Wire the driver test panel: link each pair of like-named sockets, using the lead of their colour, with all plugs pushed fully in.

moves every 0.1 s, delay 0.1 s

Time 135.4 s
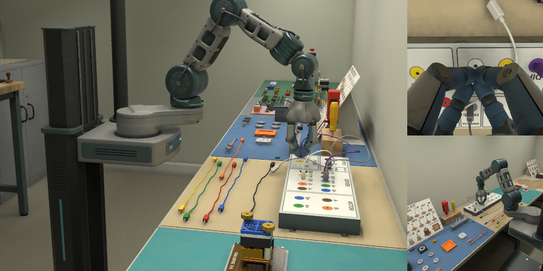C514 R576607636500600500584500554001t500490658i511500659m500510658r485500656e521502659

R499508500m500494497
R499509500t500503497i493500496m500494496
R499510501
R500509500
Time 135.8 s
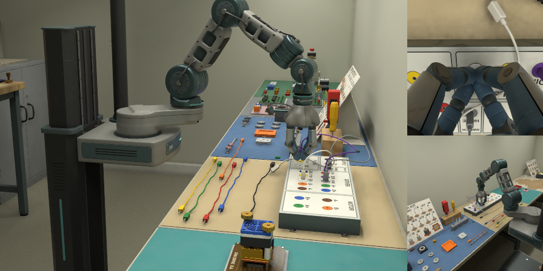C514 R576611636500600500584500554001t500490657i511500659m500510658r485500656e522503659

R500505500t500503498i494500496m500495497
hold
Rt500501500i498500499m500498500r501500502
hold
R500499500t500491501i509500500m500510500r497500502
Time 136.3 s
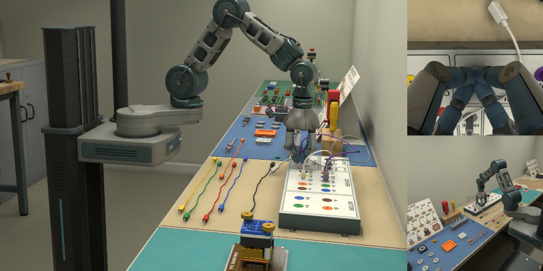C514 R576612636500600500584500554003t500489658i512500658m500511659r485500657e523503659

R500493500t500482500i517500499m500518499r490500501
R499487500500499500500r490500500
R494488503500494501500t500490499i510500499m500511499
R489493506500489501500m500504500
